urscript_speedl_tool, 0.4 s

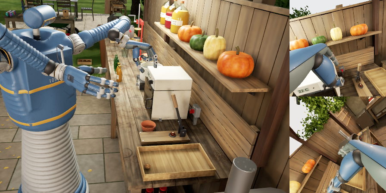R -153 499 1215, 89 15 42, 41 10 -91, 154, tips 26 -17 196, 37 167 199, 7 168 200, -22 168 194. L 69 559 1605, 41 87 -26, -90 34 -27, 42, tips 27 -25 198, 27 -116 200, 11 -70 120, -18 -65 107. Camera 1018, 3 44 90, 100 -7 0

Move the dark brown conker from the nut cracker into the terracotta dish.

speedl(in_tool([0.000, 0.000, 0.000, 0.00, 0.00, 0.00]), a=5) # right
rq_move(0) # right
set_thumb([0.000, 0.000, 0.000]) # right
set_index([0.000, 0.000, 0.000]) # right
set_middle([0.000, 0.000, 0.000]) # right
set_ring([0.000, 0.000, 0.000]) # right
speedl(in_tool([0.058, 0.058, 0.171, -0.08, -0.42, 0.59]), a=5) # left
rq_move(206) # left
set_thumb([0.000, -0.017, 0.000]) # left
set_index([0.001, 0.000, 0.000]) # left
set_middle([0.001, -0.002, -0.001]) # left
set_ring([-0.002, -0.001, 0.001]) # left
